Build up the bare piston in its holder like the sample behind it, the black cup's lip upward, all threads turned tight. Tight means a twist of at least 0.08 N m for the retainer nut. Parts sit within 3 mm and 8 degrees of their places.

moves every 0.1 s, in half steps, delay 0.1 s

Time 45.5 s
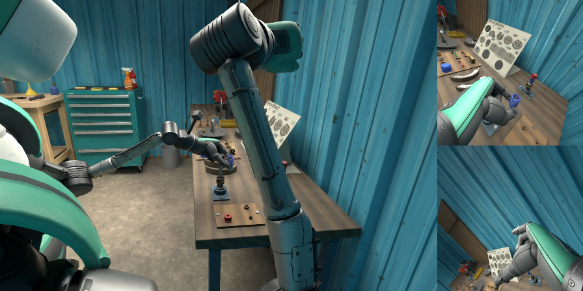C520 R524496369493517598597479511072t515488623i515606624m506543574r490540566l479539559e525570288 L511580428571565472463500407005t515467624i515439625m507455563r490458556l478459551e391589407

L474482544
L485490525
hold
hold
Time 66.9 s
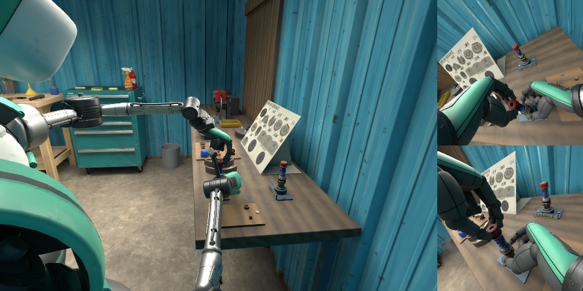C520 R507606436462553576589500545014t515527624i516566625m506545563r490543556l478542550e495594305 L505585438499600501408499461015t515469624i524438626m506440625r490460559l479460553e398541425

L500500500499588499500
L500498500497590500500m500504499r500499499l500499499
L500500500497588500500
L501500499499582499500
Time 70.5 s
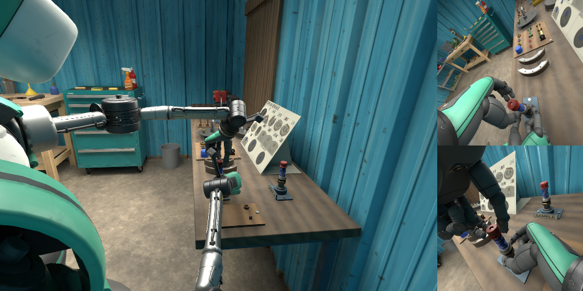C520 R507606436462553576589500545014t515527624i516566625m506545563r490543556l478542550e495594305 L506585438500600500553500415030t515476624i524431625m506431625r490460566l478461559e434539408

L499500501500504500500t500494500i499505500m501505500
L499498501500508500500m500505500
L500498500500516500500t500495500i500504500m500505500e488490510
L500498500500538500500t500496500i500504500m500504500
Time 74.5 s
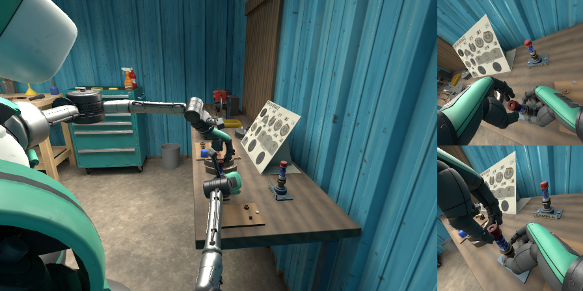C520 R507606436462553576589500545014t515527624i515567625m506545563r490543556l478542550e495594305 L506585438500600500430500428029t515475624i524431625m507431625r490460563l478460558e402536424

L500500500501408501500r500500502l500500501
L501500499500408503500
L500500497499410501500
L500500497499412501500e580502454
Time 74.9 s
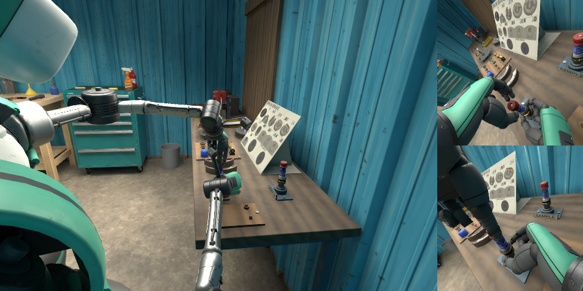C520 R507606436462553576589500545014t515527624i515567625m506545563r490543556l478542550e495594305 L506585438501600500489501401029t515475624i524431625m507431625r490460566l478460560e417535419

L500500497500418503500
L500500497500428503500
L498502496499456501500
hold
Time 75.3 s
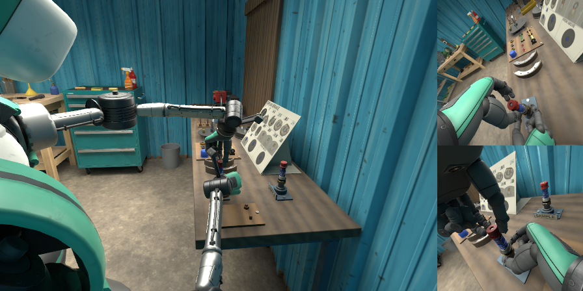C520 R507606436462553576589500545014t515527624i515567625m506545563r490543556l478542550e495594305 L506585438500600500551500414029t515475624i524431625m507431625r490460566l478461560e434537408

L497500500500498500500
hold
L500500500
Lt500497500i500502500m500503500
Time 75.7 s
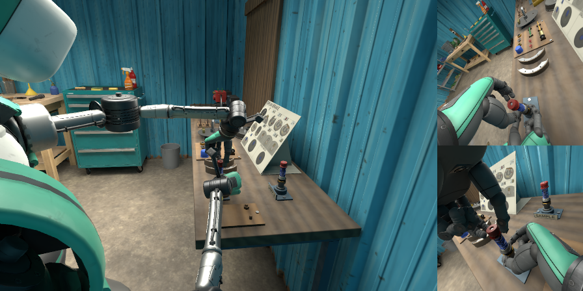C520 R507606436462553576589500545014t515527624i515567625m506545563r490543556l478542550e495594305 L506585438500600500553500415029t515475624i524431625m507431625r490460566l478461560e434537408

L500498500500502500500t500495500i500507500m500505500
L499498501500506500500i500504500m500505500
L499498501500510500500t500496500i500504500m500506500
L499500501500516500500t500496500i500504500
L500500500500536500500t499500500i499500500m500501500
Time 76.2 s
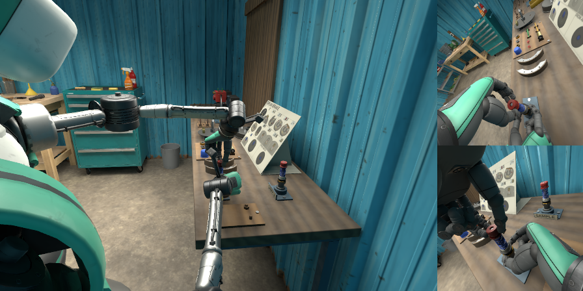C520 R507606436462553576589500545014t515527624i515567625m506545563r490543556l478542550e495594305 L506585438500600500550500413019t516471624i524436625m507437626r490460566l478461560e433537409

L500498500500560500500t500495498i499501499m499502498l501500499e449488538
L500498500499576499500t500490497i499503499m499504498r500500497l501500497
L499500499499584499500t501488497i499505499m500505498
L500498500499588499500t500488497i499506499m500505498r500500497l501500497
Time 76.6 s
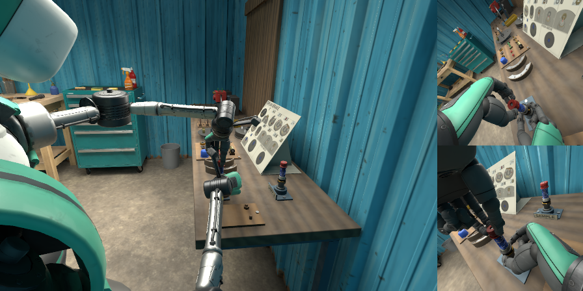C520 R508606436462553576589500545014t515527624i515567625m506545563r490543556l478542550e495594305 L506586438500600500513500401016t516469624i523436625m506438625r490460565l479460559e423535416

L500498500500588500500t500491497i500505498r500500497l501500498e425498532
L499498501500588500500t500492498l500500498
L497498500499588499500t500491497r500500497l500500498
L500498500499588499500t500489497i499505499m500505498l500500498e443508515
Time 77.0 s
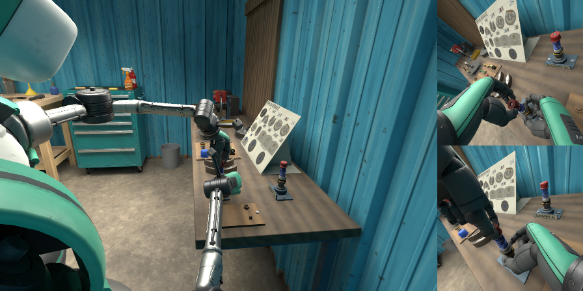C520 R508606436462553576589500545014t515527624i515567625m506545563r490543556l478542550e495594305 L506586438499600500450500413015t516469624i524437625m506438625r490460561l479460555e408536423

L500498500499588499500t500488496r500499497l500499498
L501498501499588499500i499506499m500506498l500499498
L500498503499588499500t500488496l500499498
L499498501499588499500m500507498r500499499
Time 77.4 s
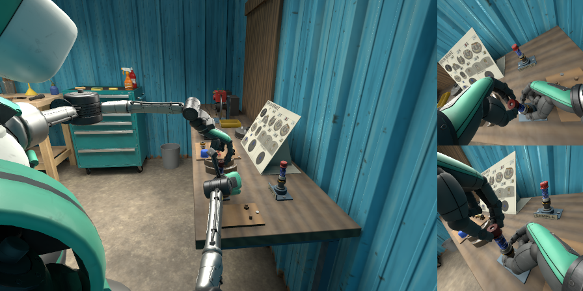C520 R507606436462553576589500545014t515527624i515567625m506545563r490543556l478542550e495594305 L505586438499600501408499461015t516468624i524437625m506438625r490459558l479459553e398538425

L500500500499588499500
L500500500499590499500
L501500499499590499500t499488496r499499499l500499499e564512483
L501500499499582499500
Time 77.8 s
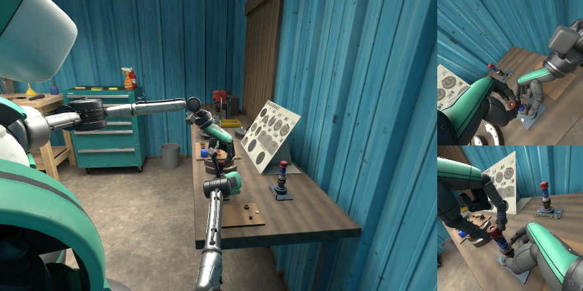C520 R507606436462553576589500545014t515527624i515567625m506545563r490543556l478542550e495594305 L505586438500600500403500525015t516468624i524438625m506439625r490458557l478459551e403543424

L501500499500570500500
L499500499500544500500
hold
Lt500490498m500505498r500499500
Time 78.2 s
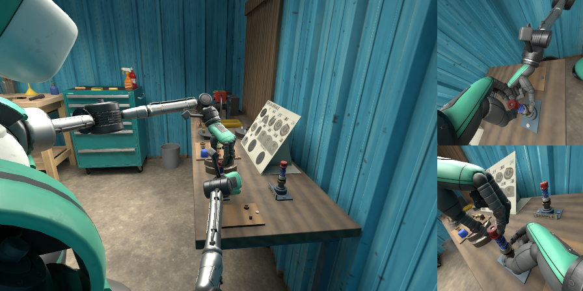C520 R508606436462553576589500545014t515527624i515567625m506545563r490543556l478542550e495594305 L506585438500600500426501567015t515469624i524438625m506439625r490458556l478458551e417544419

Lt499492498i499504499m500504498
Lt500494499i499503499m500503499
L501500499501494501500t500497499i500501500m500501500
L501498499500486500500t500500499i500499500m500499500r500501500
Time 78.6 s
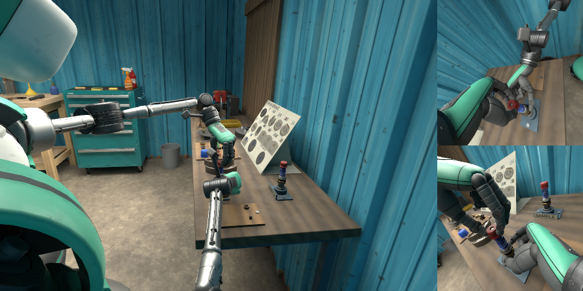C520 R507606436462553576589500545014t515527624i515567625m506545563r490543556l478542550e495594305 L505585438500600500427500568015t515469624i524438625m506439625r490457556l478458551e417544419

L500500500500464500500t500501500i500498500m500499500
L499500501500440500500t500501500i500498500m500498500
L497498500501422501500t500502500i500498500m500497500e426486524
L499498499501414499500t501504500i500495500m500494500r500500501l500501501
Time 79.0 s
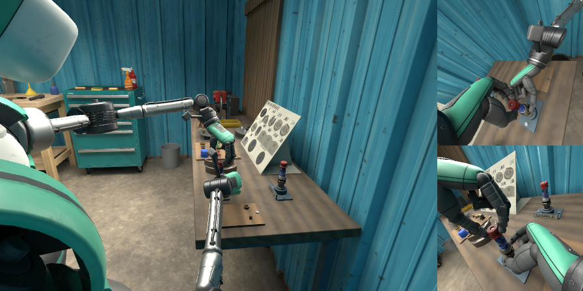C520 R507606436462553576589500545014t515527624i515567625m506545563r490543556l478542550e495594305 L506586438500600500412500547019t515471624i524436625m506437626r490458556l478458551e409544422

L500498497501412499500t501504500r500501502l501503503
L500500497500412500500m500496500r500501506l500501504
L501498499500410500500t500501500r500501504l500501503
L501498499500410500500l501501505e510472498
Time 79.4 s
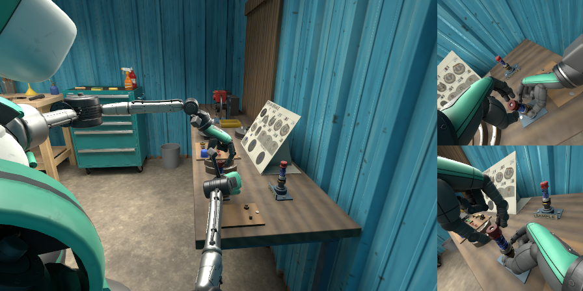C520 R507606436462553576589500545014t515527624i515567625m506545563r490543556l478542550e495594305 L505586438500600501401500486029t515475624i524431625m506431626r490459559l478460553e398540425

L501498499500410500500r500500502l501501504
L503498500500408500500l501500504
L503498500500408500500r500500502
L500498500501410501500r500500502e566486479
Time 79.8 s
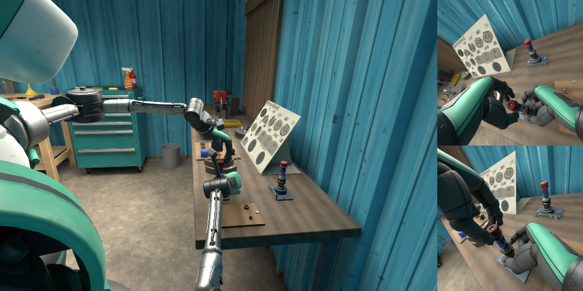C520 R507606436462553576589500545014t515527624i515567625m506545563r490543556l478542550e495594305 L506586438500600500430500428030t515476624i524431625m506430626r490459563l479461558e403535424

L500500500501410501500r500500502
L501498499500410503500r500500502
L500502497500408503500
L500500497500410503500e581504453
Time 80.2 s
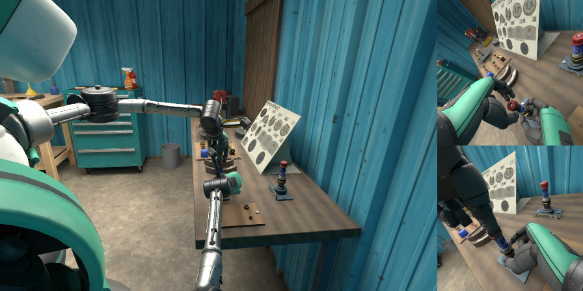C520 R507606436462553576589500545014t515527624i515567625m506545563r490543556l478542550e495594305 L506585438501600500489500401030t515476624i524431625m506430626r490459565l479461560e417534419

L500502497499416501500
L500500497499428501500
L497502497499458501500
hold
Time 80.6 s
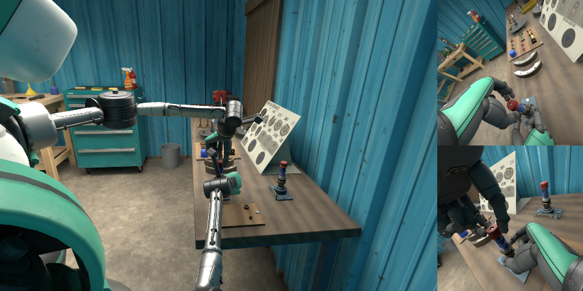C520 R507606436462553576589500545014t515527624i515567625m506545563r490543556l478542550e495594305 L506585438501600500547500412030t515476624i524431625m506430626r490459566l479461560e432536410

L497500500500498500500
hold
hold
L501498499500502500500t500498500i500503500m500503500
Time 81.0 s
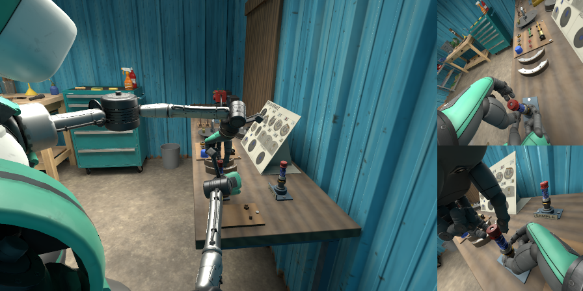C520 R507606436462553576589500545014t515527624i515567625m506545563r490543556l478542550e495594305 L506586438501600500553500415030t515476624i524431625m506430626r490459566l479461560e434536408

L500498500500504500500t500493500i500505500m500506500
L499498501500508500500t500496500i500505500
L497500500500516500500t500497500i500505500m500506500
L499500499500538500500t500497500i500504500
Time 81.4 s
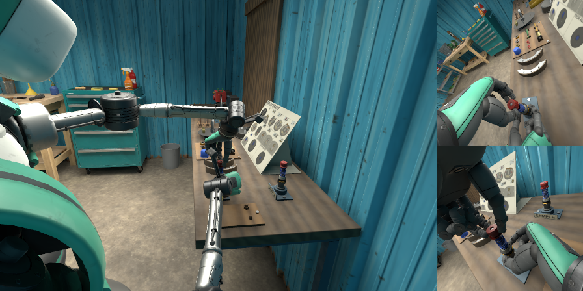C520 R507606436462553576589500545014t515527624i515567625m506545563r490543556l478542550e495594305 L506585438500600500549500413020t515471624i524436625m506436626r490459566l479461560e433536409

L500498500500560500500t500499500m500501499e449486538
L500498500500576500500t500496499i499502499m500502499
L500500500500584500500t500490497i499505498m500504498r500500497l500500497
L500498500499588499500t501487496i499506498m500506498e425494537
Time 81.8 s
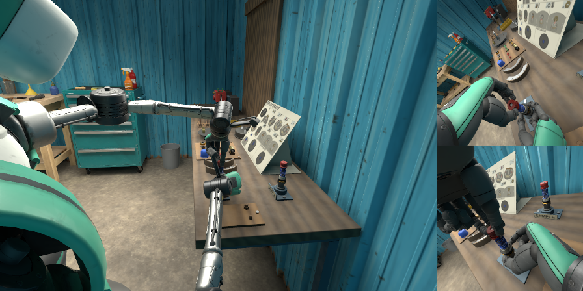C520 R507606436462553576589500545014t515527624i515567625m506545563r490543556l478542550e495594305 L506586438500600500505500400017t516470624i524438625m506438625r490459566l479461560e423534416

L500498500499588499500r500500497l501500497
L499498499499588499500t500488497i499507498m500507498r500500497l501499498
L497498500499588499500l501499498
L499498501499588499500r500500497l500500498e445506515
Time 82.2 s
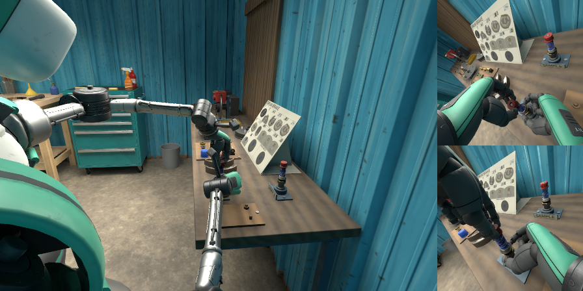C520 R507606436462553576589500545014t515527624i515567625m506545563r490543556l478542550e495594305 L506586438500600500443500418015t516469624i524439625m506439625r490459561l479460556e408534423

L500498503499588499500l500500498
L501498501499588499500r500499497l500500498
L500500500499588499500
L499500501499588499500t499487496r500499498l500499498
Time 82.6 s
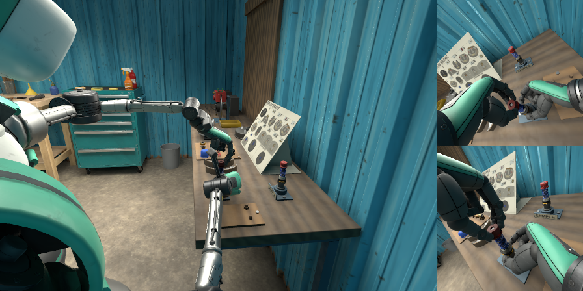C520 R507606436462553576589500545014t515527624i515567625m506545563r490543556l478542550e495594305 L506586438499600500405499469015t516469624i524439625m506439625r490459558l479460553e398537425

L500500503499590499500
L501500501500590500500
L501500499501588499500r499499499l500499499
L500500497499582499500
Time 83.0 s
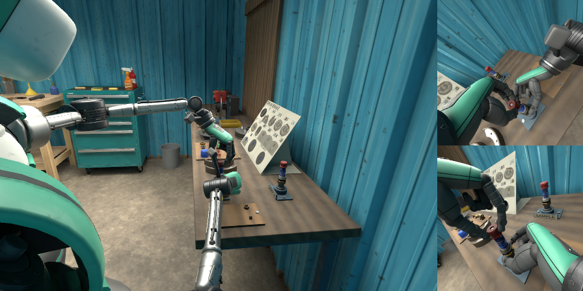C520 R507606436462553576589500545014t515527624i515567625m506545563r490543556l478542550e495594305 L506586438499600500405499532015t516469624i524439625m506439625r490458557l478459551e403542424

L499500499499572499500
L500500500500544500500
hold
L499500499
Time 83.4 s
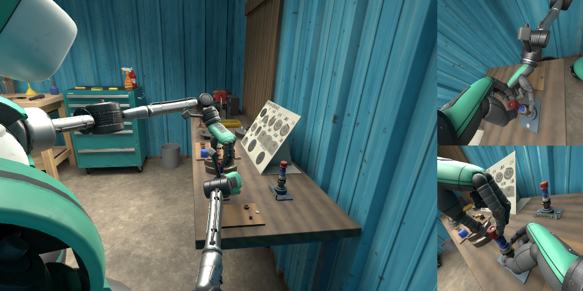C520 R508606436462553576589500545014t515527624i515567625m506545563r490543556l478542550e495594305 L506586438500600500427500568014t516469624i524439625m506439625r490458556l478458551e417544419

hold
L500500500
Lt500490497i499505499m500504498
L500500500500496500500t500497499i500502499m500501499e493494505
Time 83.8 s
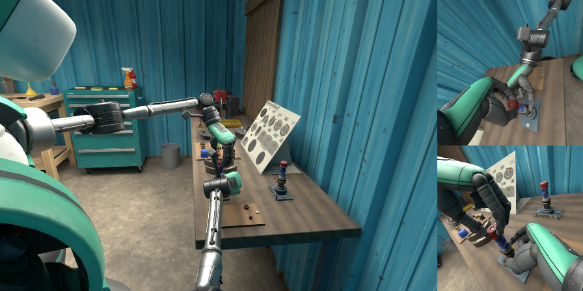C520 R507606436462553576589500545014t515527624i515567625m506545563r490543556l478542550e495594305 L506586438500600500427500568015t516469624i524439625m506439625r490458556l478458551e417544419

L500500500500486500500t500501500i500499500m500499500
L500498500500462500500t500501500m500499500
L500498500500440500500t500501500i500498500m500498500
L497498500500424500500t500502500i500497500m500497500
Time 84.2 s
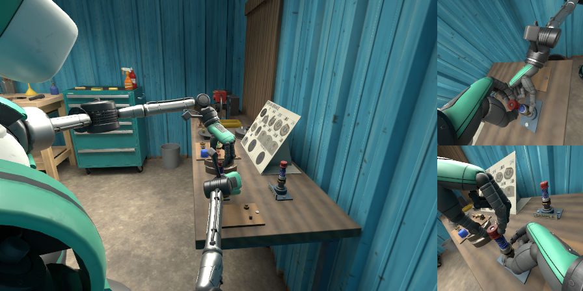C520 R507606436462553576589500545014t515527624i515567625m506545563r490543556l478542550e495594305 L506586438500600500415500553018t516472624i525437625m506438625r490458556l478458551e413543421

L499498499501414499500t500505500i500494500m500493500r500501501l500501501e436476520
L501498499501410499500t500505500i499495500r501503503
L500498497500410500500t500502500r500501506l501502505
L500498497500412500500r500501505l501501503
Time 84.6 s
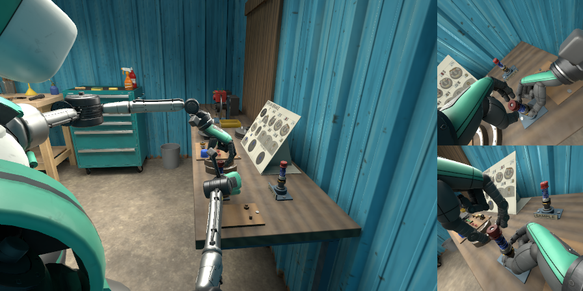C520 R507606436462553576589500545014t515527624i515567625m506545563r490543556l478542550e495594305 L506586438500600501400500493029t515476624i524432625m506431625r490460558l478459552e399539425

L501498499500410500500l501501505
L503498500500410500500r500500502l500501504
L503498500500410500500r500500502e542482490
L501500499500410500500r500500502
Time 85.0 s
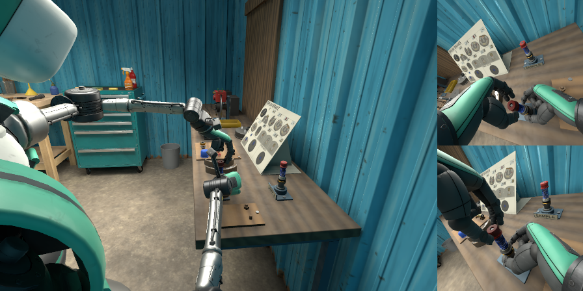C520 R507606436462553576589500545014t515527624i515567625m506545563r490543556l478542550e495594305 L506586438500600500425500434029t515476624i524431625m506431625r490460563l478461558e400535425

L500498500501408501500r500500502l501500501e566488479
L500500500500408503500r500500502
L501500499500410503500e578494466
L500502497500410503500
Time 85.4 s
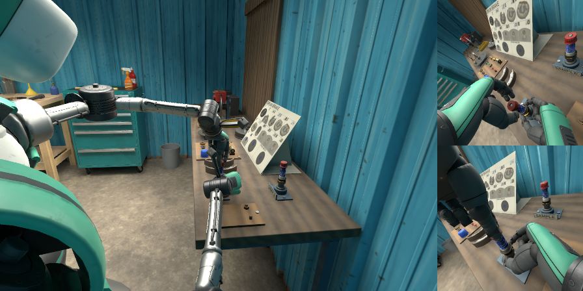C520 R507606436462553576589500545014t515527624i515567625m506545563r490543556l478542550e495594305 L506586438501600500481500402029t515476624i524431625m506431625r490460566l479461559e413533421

L500500497500410503500
L500502497499416501500
L500500497499428501500
L497500497500458503500
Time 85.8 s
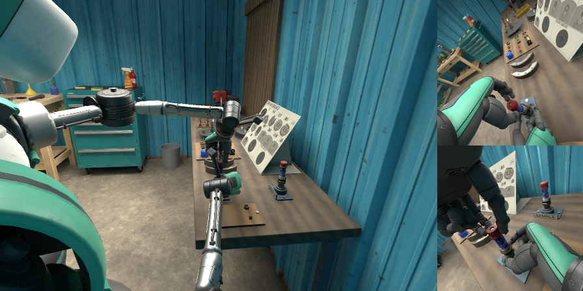C520 R507606436462553576589500545014t515527624i515567625m506545563r490543556l478542550e495594305 L506586438501600500547500412029t515476624i524431625m506430625r490460566l479461559e433535410

hold
L497500500500498500500
hold
hold
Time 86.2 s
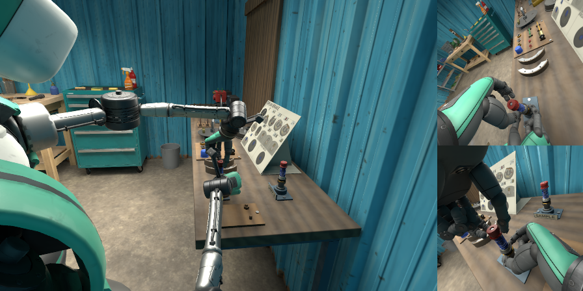C520 R507606436462553576589500545014t515527624i515567625m506545563r490543556l478542550e495594305 L506586438500600500553500415029t515476624i524431625m506430625r490460566l479461559e434536408

L500498500500502500500t500498500i500502500m500503500
L500498500500504500500t500495500i500504500m500505500
L500498500500508500500i500504500m500505500e493490505
L500500500500516500500t499496500i500504500m500505500
